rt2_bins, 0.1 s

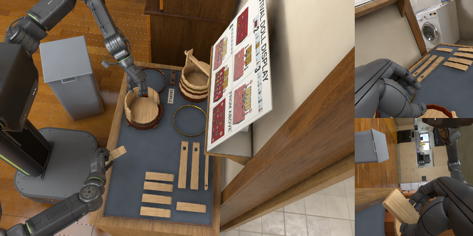R 439 -149 131, 41 61 -68, -58 75 32, 26, tips 12 19 104, 20 57 105, 5 58 105, -8 34 47, -18 35 43. L 513 106 219, 0 -38 -92, -91 38 -15, 21, tips 12 -23 104, 20 -56 106, 5 -56 105, -9 -34 56, -18 -33 50. Base. Camera 669 -495 1183, 2 46 -89, 99 8 6

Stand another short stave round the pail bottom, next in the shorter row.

0 123 144 135 139 115 140 218 128 128 128 128 128 128 128 128 128 128 128 128 128 128 128 123 123 133 125 124 105 186 128 128 128 128 128 128 128 128 128 128 128 128 128 128 128 128 128 128
